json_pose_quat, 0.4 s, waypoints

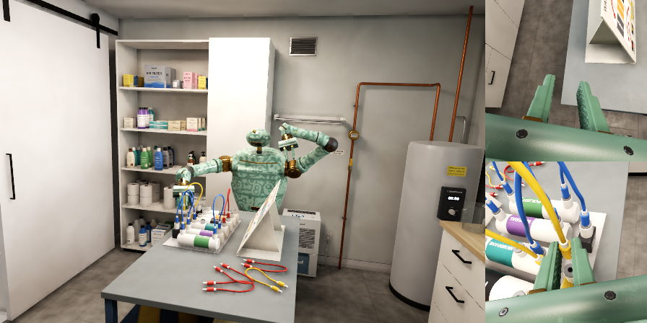R 779 -275 138, 79 34 -51, 41 -91 1, 14. L 372 223 359, 63 21 -75, -6 -95 -31, 28. Base. Camera 2199 302 642, -97 -19 -17, -20 98 4
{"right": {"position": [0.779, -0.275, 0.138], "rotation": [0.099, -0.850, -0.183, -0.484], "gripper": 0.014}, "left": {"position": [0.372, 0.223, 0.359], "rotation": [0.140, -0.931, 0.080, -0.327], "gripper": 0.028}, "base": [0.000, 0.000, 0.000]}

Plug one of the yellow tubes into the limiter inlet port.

{"right": {"position": [0.777, -0.274, 0.136], "gripper": 0.000}, "left": {"position": [0.371, 0.223, 0.359]}}
